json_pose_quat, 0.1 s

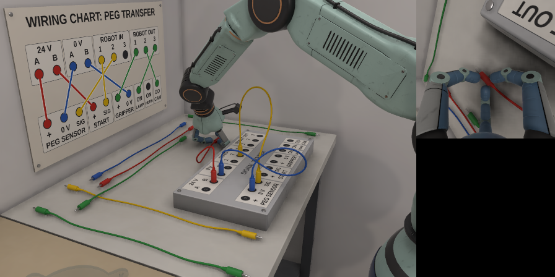R 503 -433 7, -3 -57 -82, 5 82 -58, 21, tips 0 -19 133, 16 8 132, -15 8 132. Base. Camera 139 612 436, 33 -87 -36, -94 -35 -1
{"arm": {"position": [0.503, -0.433, 0.007], "rotation": [0.007, -0.030, -0.953, 0.302], "gripper": 0.021, "thumb": [0.000, -0.019, 0.133], "index": [0.016, 0.008, 0.132], "middle": [-0.015, 0.008, 0.132]}, "base": [0.000, 0.000, 0.000]}

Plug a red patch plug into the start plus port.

{"arm": {"position": [0.503, -0.434, 0.003], "rotation": [0.008, -0.029, -0.953, 0.301], "gripper": 0.016, "thumb": [0.000, -0.014, 0.133], "index": [0.012, 0.007, 0.133], "middle": [-0.012, 0.007, 0.133]}}
